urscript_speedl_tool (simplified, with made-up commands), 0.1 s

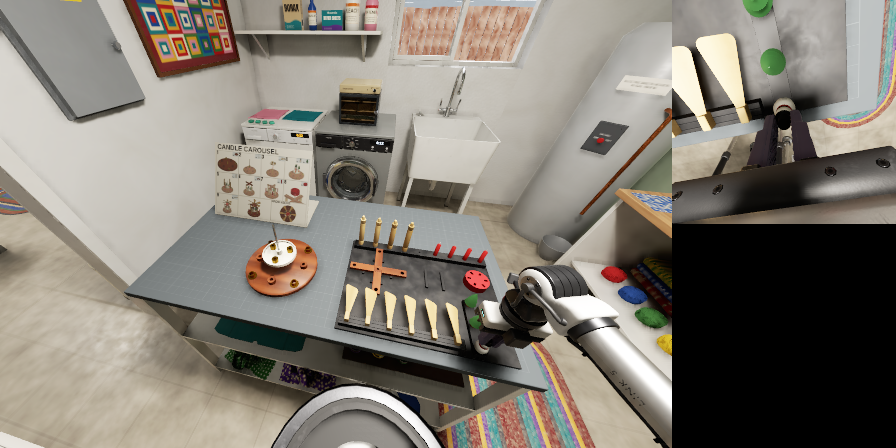R 355 545 212, 0 100 1, 98 0 -21, 17. Base. Camera 1441, 0 66 75, 100 0 0

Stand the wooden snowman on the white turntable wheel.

speedl(in_tool([0.000, 0.000, 0.000, 0.00, 0.00, 0.00]), a=5)
rq_move(255)
set_base([0.000, 0.000, 0.00])
